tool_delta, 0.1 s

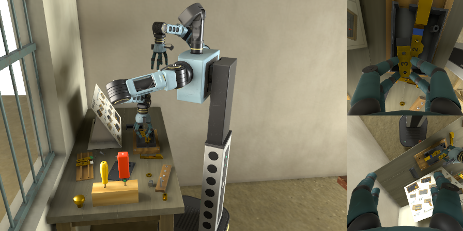R -76 407 1688, 0 100 0, -38 0 -92, 112, tips 19 -66 131, 19 66 131, -19 66 131, -19 -66 131. L -155 739 1410, -1 100 0, 97 1 24, 21, tips 19 18 131, 19 -19 131, -19 -17 131, -19 18 130. Base. Camera 830, 1 40 92, 100 -2 0

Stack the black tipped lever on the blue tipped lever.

R500499500500500500500 L519526508500500517485t500486495i500522490m500521491r500481492 B500500500
